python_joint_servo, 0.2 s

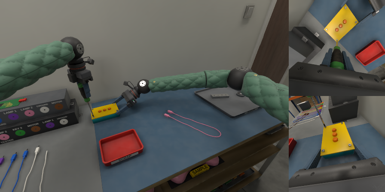R joints 91 35 -99 86 -38 34 -61, 912 24 32, 14 87 -47, 99 -16 0, 100. L joints 107 33 -96 82 103 -95 -18, 892 165 182, 0 0 -100, -92 -40 0, 29. Torso joints 456. Base. Camera 267 210 487, 74 -44 -51, -53 -85 -4
right.servo_j([1.589, 0.605, -1.723, 1.503, -0.657, 0.597, -1.062])
right.gripper.move(0.100)
left.servo_j([1.874, 0.584, -1.677, 1.424, 1.806, -1.664, -0.320])
left.gripper.move(0.029)
torso.move(0.456)
base.move(0.000, 0.000, 0.000)

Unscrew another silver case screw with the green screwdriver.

right.servo_j([1.592, 0.605, -1.725, 1.503, -0.658, 0.599, -1.059])
right.gripper.move(0.088)
left.servo_j([1.895, 0.582, -1.710, 1.428, 1.828, -1.644, 0.185])
left.gripper.move(0.010)
torso.move(0.454)
